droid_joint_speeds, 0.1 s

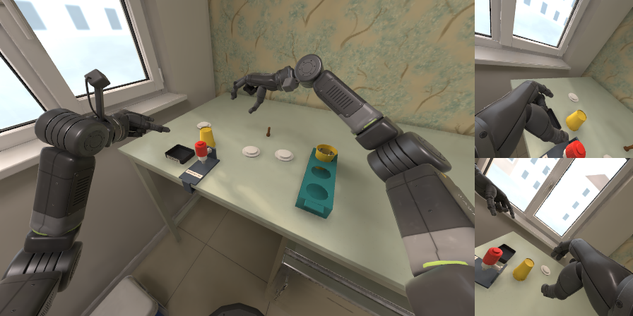R joints 90 36 -62 70 108 -52 -28, 640 -110 1224, 30 43 -85, 49 70 52, 62, tips 15 8 124, 24 85 125, 6 85 125, -10 40 66, -21 39 60. L joints 52 28 -18 117 28 -88 94, 570 172 1196, 55 -66 -50, -77 -64 1, 56, tips 15 2 124, 15 -95 126, 6 -43 75, -10 -40 66, -21 -39 59. Torso joints 326. Base. Head -8 38. Camera 92 -12 1428, 76 -11 -64, -14 -99 0

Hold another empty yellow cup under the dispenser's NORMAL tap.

[0.00, 0.02, 0.00, 0.04, -0.01, 0.01, 0.03, 0.36, 0.000, 0.000, 0.000, 0.000, 0.000, 0.000, 0.000, 0.000, 0.000, 0.000, 0.000, 0.000, 0.000, 0.000, 0.000, 0.00, 0.01, 0.01, 0.03, 0.00, -0.02, 0.01, 0.41, 0.000, 0.000, 0.000, 0.000, 0.000, 0.000, 0.000, 0.000, 0.000, 0.000, 0.000, 0.000, 0.000, 0.000, 0.000, 0.000, 0.176, 0.170, 0.48, 0.00, 0.00]
